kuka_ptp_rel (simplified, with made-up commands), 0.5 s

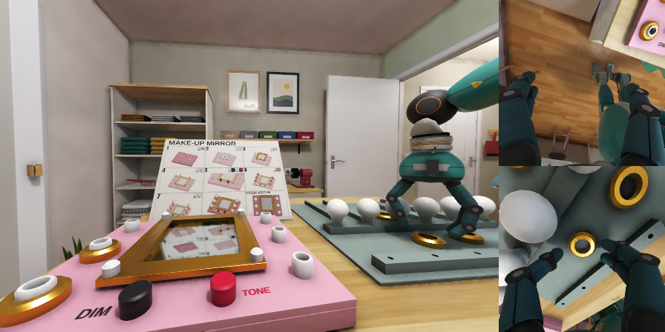R joints 76 115 -69 111 -75 70 -13, 380 -490 47, 0 1 -100, -87 -49 0, 54, tips 0 -36 145, 12 35 146, -12 35 146. L joints 28 120 22 127 -52 91 -40, 320 301 218, 0 0 -100, 0 -100 0, 126, tips 0 75 145, 12 -74 147, -12 -74 147. Torso joints 415. Base. Head -20 2. Camera 185 -31 175, 94 -34 -3, -34 -94 0

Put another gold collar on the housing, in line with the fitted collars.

R: PTP_REL {A1 -1.99, A2 -1.26, A3 -1.23, A4 0.69, A5 -2.56, A6 -3.42, A7 1.49}
R: GRIP(36.6)
R: SET_thumb({thumb_x 0.0, thumb_y 12.2, thumb_z 0.0})
R: SET_index({index_x 0.0, index_y -10.8, index_z 0.0})
R: SET_middle({middle_x 0.0, middle_y -12.1, middle_z -0.1})
